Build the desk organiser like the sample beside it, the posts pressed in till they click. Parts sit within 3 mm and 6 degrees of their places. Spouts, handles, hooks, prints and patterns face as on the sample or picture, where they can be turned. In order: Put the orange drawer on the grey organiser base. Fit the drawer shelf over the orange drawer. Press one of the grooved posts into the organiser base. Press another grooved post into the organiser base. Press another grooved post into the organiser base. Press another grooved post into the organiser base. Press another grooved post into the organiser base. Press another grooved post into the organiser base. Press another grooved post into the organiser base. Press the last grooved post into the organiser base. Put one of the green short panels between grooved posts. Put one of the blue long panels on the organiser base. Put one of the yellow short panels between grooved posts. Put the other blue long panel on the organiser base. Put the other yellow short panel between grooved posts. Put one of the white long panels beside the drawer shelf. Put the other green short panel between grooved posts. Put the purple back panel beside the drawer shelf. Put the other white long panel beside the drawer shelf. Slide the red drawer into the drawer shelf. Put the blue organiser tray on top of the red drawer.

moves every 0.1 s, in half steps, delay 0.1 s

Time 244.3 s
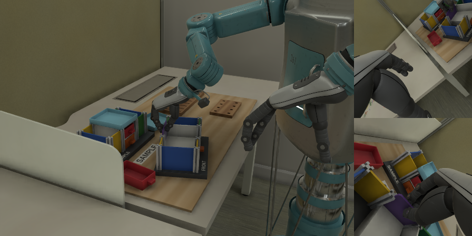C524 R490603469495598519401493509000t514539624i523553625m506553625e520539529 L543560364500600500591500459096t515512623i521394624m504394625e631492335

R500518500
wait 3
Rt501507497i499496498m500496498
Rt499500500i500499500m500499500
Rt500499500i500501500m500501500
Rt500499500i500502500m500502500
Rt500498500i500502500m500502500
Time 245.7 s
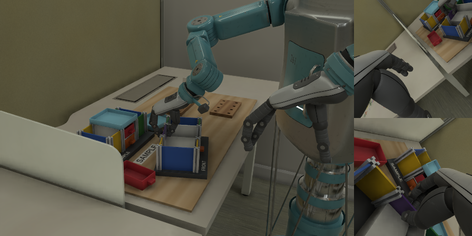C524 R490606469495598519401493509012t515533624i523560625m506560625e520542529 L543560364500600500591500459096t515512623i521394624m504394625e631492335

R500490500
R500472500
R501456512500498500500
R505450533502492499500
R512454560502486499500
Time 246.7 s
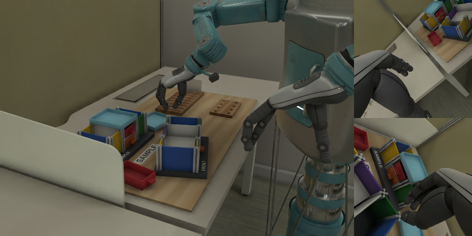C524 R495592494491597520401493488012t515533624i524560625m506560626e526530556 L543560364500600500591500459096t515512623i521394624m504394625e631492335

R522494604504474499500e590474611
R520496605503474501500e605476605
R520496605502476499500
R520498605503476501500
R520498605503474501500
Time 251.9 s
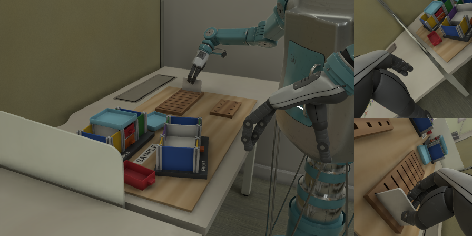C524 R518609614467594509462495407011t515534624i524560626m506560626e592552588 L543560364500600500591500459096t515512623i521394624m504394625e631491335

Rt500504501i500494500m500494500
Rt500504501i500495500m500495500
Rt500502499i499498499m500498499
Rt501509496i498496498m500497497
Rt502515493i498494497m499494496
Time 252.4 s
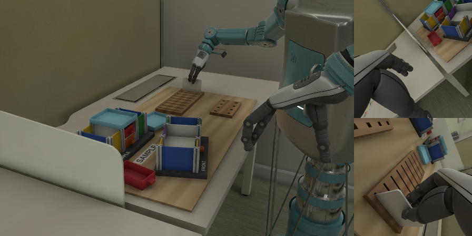C524 R518609614467594509462495407001t515537626i524553626m506553626e592552589 L543560364500600500591500459096t515512623i521394624m504394625e631491335

Rt502517493i498492497m499493496
Ri498491497m499492497
Rm500492496
hold
hold
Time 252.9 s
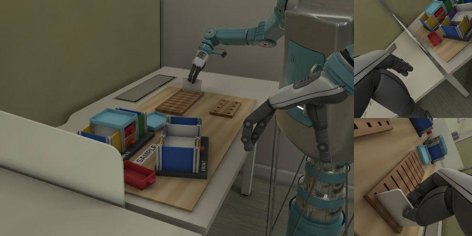C524 R518609614467594509462495407000t515539624i524552626m507552625e592552588 L543560364500600500591500459096t515512623i521394624m504394625e631491335

R500480500
R501458497
R499436488e526470514
R498424475500498500500e534456518
R495422450500496500500e541458514
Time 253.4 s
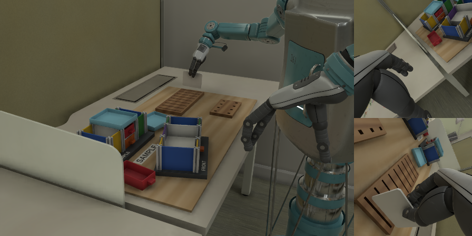C524 R518599613467594509462495407000t515539624i524552626m507552625e595548590 L543560364500600500591500459096t515512623i521394624m504394625e631491335

R492426428498496501500e538480503
R492438414498496501500
R491452405500494500500
R489464399498494501500
R490470396499494503500e512504497
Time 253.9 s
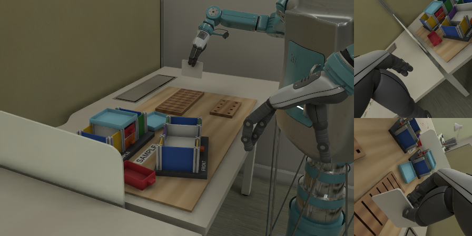C524 R516582589466594508466496406000t515539624i524552626m507552625e604543591 L543560364500600500591500459096t515512623i521394624m504394625e631491335

R490476393499494503500e505506497
R490480393498494501500e496502501
R489486394498494501500e489492505
R489490391498492501500e482482510
R489490391499492503500e472458516
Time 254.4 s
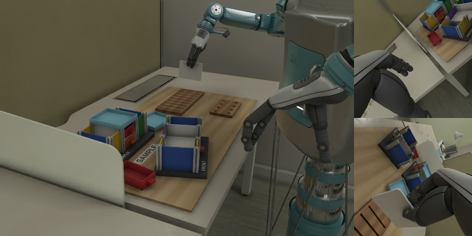C524 R513577563465593506471496404000t515539624i524552626m507552625e604543591 L543560364500600500591500459096t515512623i521394624m504394625e631492335

R490494393499494503500e460438520
R489496391498494501500e450426522
R487498392498494501500e428424515
R487500392498494501500e415436507
R488500390498494501500
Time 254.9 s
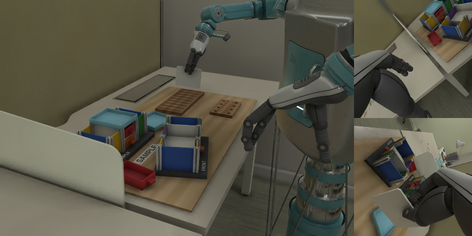C524 R510576535464593505476495403000t515539624i524552626m507552625e592527596 L543560364500600500591500459096t515512623i521394624m504394625e631492335

R488500390499494503500
R489500391499494503500
R489502391498494501500
R489504391498494501500
R488504390498494501500
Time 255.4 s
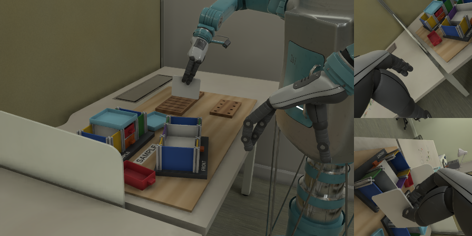C524 R507576506462593502482495402000t515539624i524552626m507552625e564515591 L543560364500600500591500459096t515512623i521394624m504394625e631492335

R489504391500494500500
R489504391498494501500
R490506393498494501500
R490510393499496503500
R490512396499496503500
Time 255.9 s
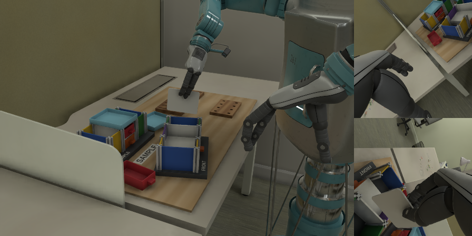C524 R504578474461592500487495401000t515539624i524552626m507552625e532515567 L543560364500600500591500459096t515512623i521394624m504394625e631492335

R492518409498496501500
R493522430498496501500e462514434
R496524459e479514459
R498524482
R498518497500498500500
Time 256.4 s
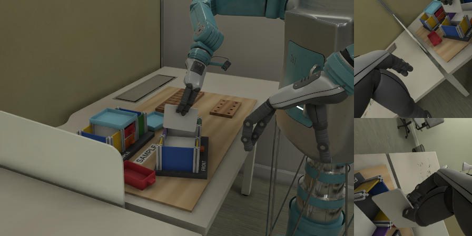C524 R503584458461592499490494401000t515539624i524552626m507552625e523520552 L543560364500600500591500459096t515512623i521394624m504394625e631491335

hold
hold
hold
R501502502497498499500
R501506502496496498500
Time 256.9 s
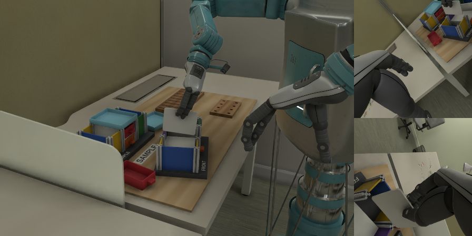C524 R502585458461592498491494401000t515539624i524552626m507552625e523520553 L543560364500600500591500459096t515512623i521394624m504394625e631492335

R501510502496494498500
R500510500
R500510500
R502508499
R502506499
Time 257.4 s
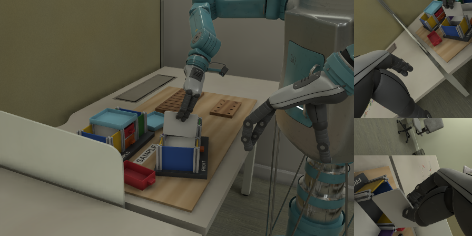C524 R503588458462592495494492401000t515539624i524552626m507552625e524522553 L543560364500600500591500459096t515512623i521394624m504394625e631492335

R504502499
R507502500
R504504499
R502506499499500498500
R497508499499500496500
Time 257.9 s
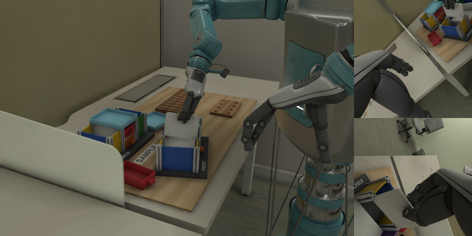C524 R504588458462592495494492401000t515539624i524552626m507552625e524523553 L543560364500600500591500459096t515512623i521394624m504394625e631492335

R498510501499500496500
R498506501
hold
hold
R499502498
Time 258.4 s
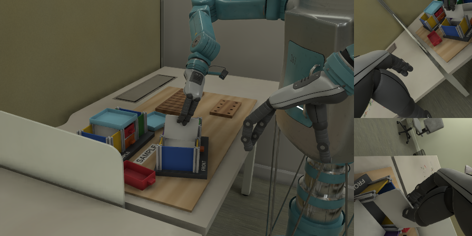C524 R503590458464593495494492401000t515539624i524552626m507552625e524524553 L543560364500600500591500459096t515512623i521394624m504394625e631492335

R494510499499500496500
R493518500500500493500
R493526500500500493500
R497534499
R500542500
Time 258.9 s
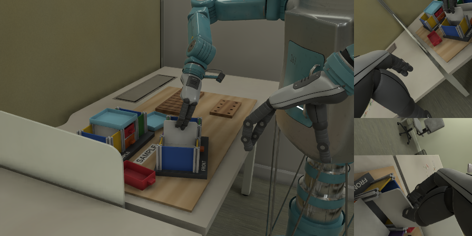C524 R502594458468594494493492401000t515539624i524552626m507552625e523525552 L543560364500600500591500459096t515512623i521394624m504394625e631492335

R500544500i499493497m498493497
R500542500
R500536500
R500526500m500494497
R500516500
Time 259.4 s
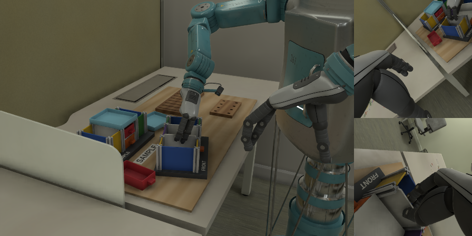C524 R502605458468594495493492401000t515539624i525552626m505553625e524532551 L543560364500600500591500459096t515512623i521394624m504394625e631492335

R500508500
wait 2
Rt501508498i499497499m500497499
Rt500499500i500499500m500499500
Ri500501500m500501500
Rt500499500i500502500m500502500
Rt500499500i500503500m500503500
R500502500t500498500i500503500m500503500
Rt500494500i500507500m500506500
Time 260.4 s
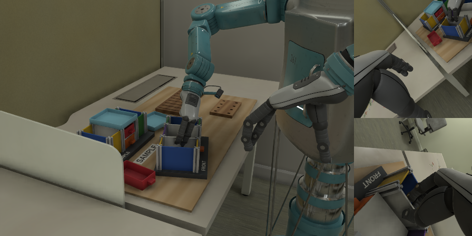C524 R502606458468594495493492401003t515537624i525555626m507555626e524534551 L543560364500600500591500459096t515512623i521394624m504394625e631492335

Rt500496500i499505500
Rt500498500
hold
R500488500
R500466500
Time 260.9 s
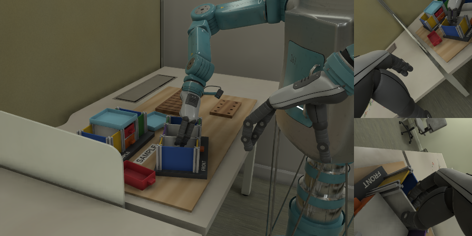C524 R502606458468594494493492401013t515532624i524560626m507561626e524534551 L543560364500600500591500459096t515512623i521394624m504394625e631492335

R500444500
R500430500e493442504
R500432500
R500448500
R500468500
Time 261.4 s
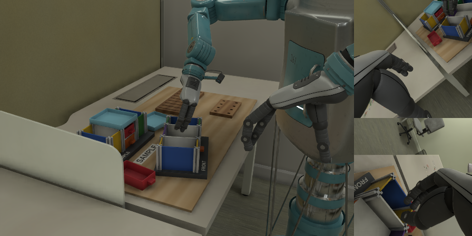C524 R502593458467594494493492401013t515532624i524560626m507561626e523523552 L543560364500600500591500459096t515512623i521394624m504394625e631491335

R500486500
hold
hold
B503502500
B513509501
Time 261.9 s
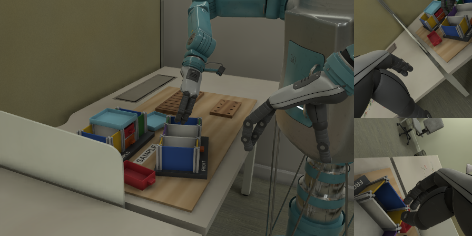C524 R502588458468594494493492401013t515532624i524560626m507561626e523520552 L543560364500600500591500459096t515512623i521394624m504394625e630491335

B526519502
B536526502
B540528502
B537526502
B527519502
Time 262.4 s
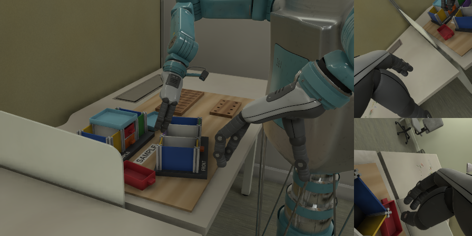C524 R487589444468595494494492401013t515532624i524560626m507561626e510521540 L529561350500600500592500460096t515512623i521394624m504394625e618491324

B513509501
hold
hold
hold
hold
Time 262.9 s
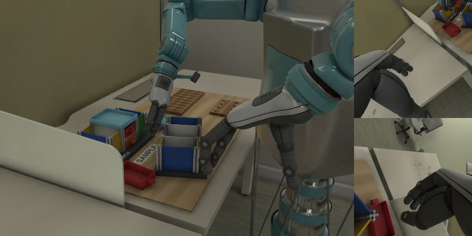C524 R483588440468594494494492401013t515533624i524560626m507561626e503520534 L525560346500600500592500460096t515512623i521394624m504394625e612491318

hold
hold
hold
hold
Ri500501500
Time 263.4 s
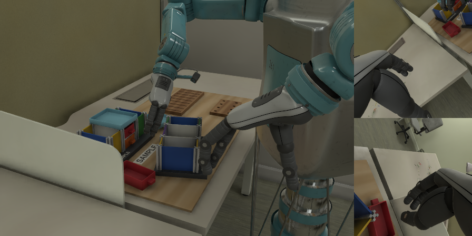C524 R482589439468594494494492401013t515533624i524560626m507561626e503520534 L524560346500600500592500460096t515512623i521394624m504394625e612491318

Rt500494502i500509502m499495496
Rt500479503i499525503m498484481
Rt500465501i496536500m499483464
Rt501463497i493535496m499489460
Rt500474496m500498470
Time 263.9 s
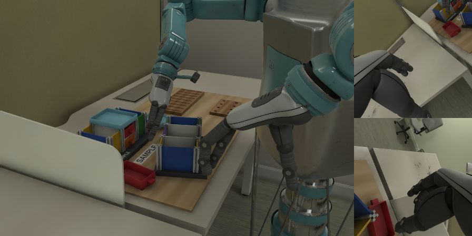C524 R482589439468594494494492401044t515507627i522590628m504543598e503520534 L524560346500600500592500460096t515512623i521394624m504394625e612491318

Ri494510497m501499487
Rm501500495
Rm501501496
R500500500500498500500t500507501i499497501
R501500497500492500500t500513501i500491501m500501498
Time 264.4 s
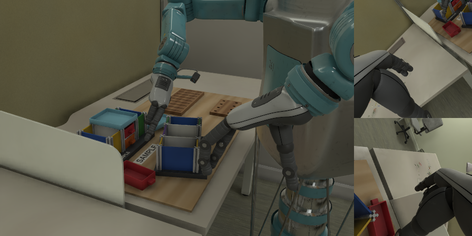C524 R482589439468594494494492400071t515488623i515605624m506543575e503520534 L524560346500600500592500460096t515512623i521394624m504394625e612491318

R499500496502486499500t500515501i500486502
R500500493501482497500t500512500i500487500
R502500492501476497500t500511500i500488500
R502500492502472496500t500513500i500489500
R497500492502470496500t500514500i500488500e492446467
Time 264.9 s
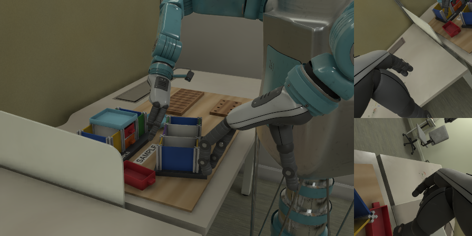C524 R483589438471595490510493401042t515508624i515586625m506544574e502515531 L524560346500600500592500460096t515512623i521394624m504394625e612491318

R496498491501470497500t500511500i500488500e495486482
R498500489501470497500t500509500i500488500e496532498
R501500490502468496500t500498500i500499500
R501500490502468496500t501504499i501494499m500500499
R501500490501468497500t500501500i500496500m500500501
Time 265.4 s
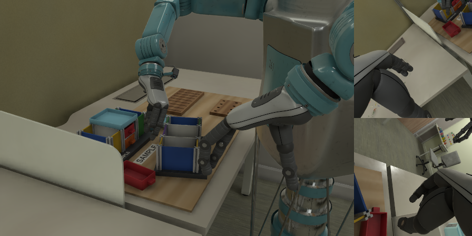C524 R482589435478596484539493408023t515520624i515573625m506544574e500517527 L524560346500600500592500460096t515512623i521394624m504394625e612491318

R499502488502468499500t500504500
R499504488503468498500t500501500i499500500m500500501
R499508488503468498500t500507499i500493499m500500499
R501514490503468498500t500502500i500499500m500500499
R501520490503468498500t500505499i501494499e492520459
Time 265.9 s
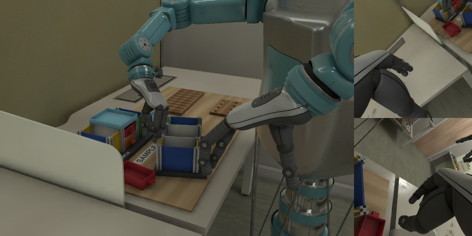C524 R483590432485597480564494424013t515526624i515566625m506544574e498526520 L524560346500600500592500460096t515512623i521394624m504394625e612491318

R499530488502470499500t500499500i500502500m500500501
R499544488502470499500
R499558488504470499500
R499568491504474499500
R500566493503484501500
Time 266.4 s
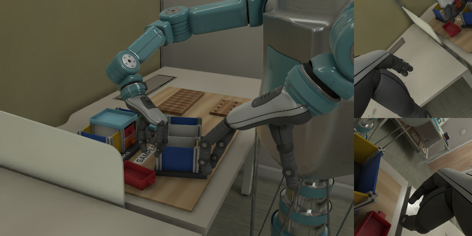C524 R483601429492598480581495442015t515526624i516567625m506544575e498533510 L524560346500600500592500460096t515512623i521394624m504394625e612492318

R501556497500492500500e507528471
R500542500
R500528500
R498514501501500502500
hold
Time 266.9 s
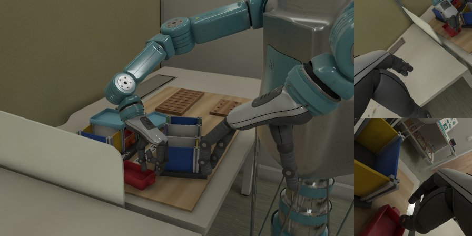C524 R483613428493598480584494447015t515526624i516568625m506544575e500540503 L524560346500600500592500460096t515512623i521394624m504394625e612491318

R500500500
hold
R500502500
R498512501500502500500
R498520501
R500522500
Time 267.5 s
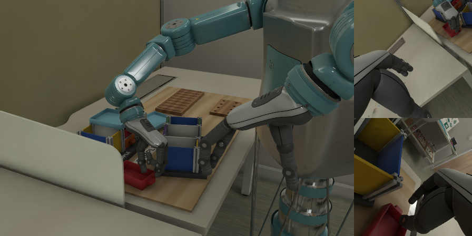C524 R483615429493598480584495446015t515526624i516568625m506544575e500542502 L524560346500600500592500460096t515512623i521394624m504394625e612491318

R499522498
R500522500
R500520500
R500516500
R500512500
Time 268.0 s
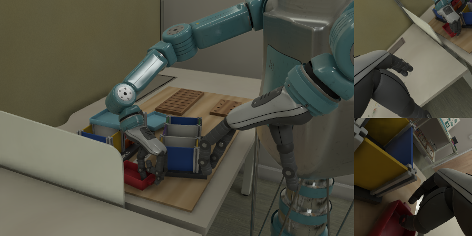C524 R483620429493598480584495446015t515526624i516568625m506544575e501545500 L524560346500600500592500460096t515512623i521394624m504394625e612491318

R500506500
hold
hold
Rt500503500i500498500
Rt500504500i500497500
Ri500497500
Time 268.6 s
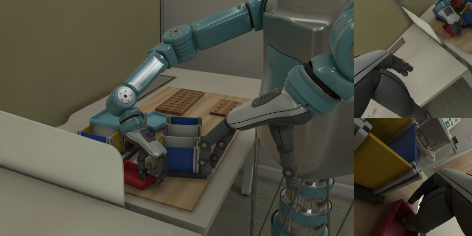C524 R483621429493598480584495446012t515528624i516566625m506544575e502546500 L524560346500600500592500460096t515512623i521394624m504394625e612491318

Rt500503500i500496500
Rt500503500
Ri500496500
Rt500503500i500496500
Ri500496500
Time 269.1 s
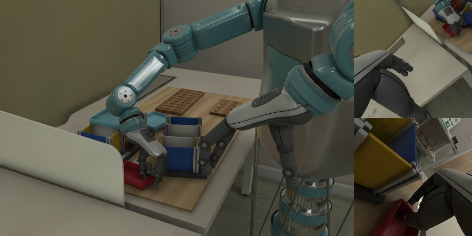C524 R483621429493598480584495446006t515531624i516562625m506544575e502546500 L524560346500600500592500460096t515512623i521394624m504394625e612491318

Rt500499500i500499500
Rt500505499i501495498m500500498
Rt501511497i502490496m500500497
Rt501514496i502488496m500500497
Rm500500497
Rt501513496i502488496m500500497
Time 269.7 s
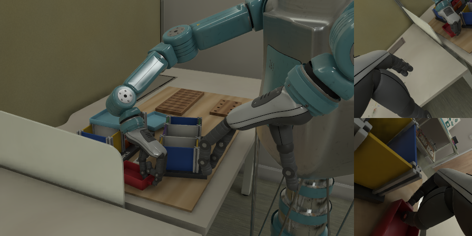C524 R483621429493598480584495446004t515533624i516560625m506544571e502546500 L524560346500600500592500460096t515512623i521394624m504394625e612491318

Rm500500497
Rm500500497
hold
R500494500m500500497
R500476500
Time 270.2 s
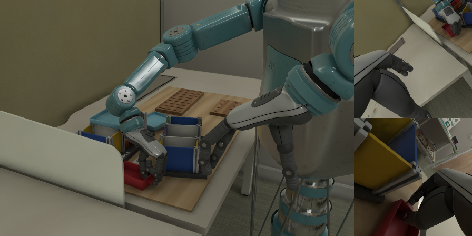C524 R483621429493598480584495446004t515533624i517560625m506544568e502546500 L524560346500600500592500460096t515512623i521394624m504394625e612491318

R500454500m500500497e488468518
R500430500e484454523
R501414502i501488496m500501497e484448527
R506400508499498498500e486444533
R517398518499494498500e489442541
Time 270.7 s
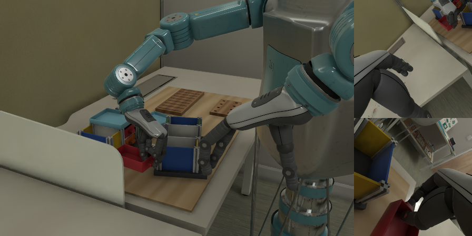C524 R483605429493598480584495446004t515533624i516559625m506545564e499537505 L524560346500600500592500460096t515512623i521394624m504394625e612491318

R533408536500486500500e495446554
R550428553501480497500e503456563
R563452569501476497500e509470568
R571472578501472497500e515480574
R575488580501470497500e518492567
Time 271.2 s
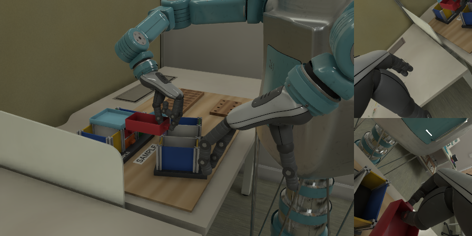C524 R495585442496598479591495460004t515533624i516559625m506545563e498524520 L524560346500600500592500460096t515512623i521394624m504394625e612491318

R578500581501470497500e522496565
R578508581501470497500e525500563
R573516577501472497500e526502557
R558526562501476497500
R543532546501482497500
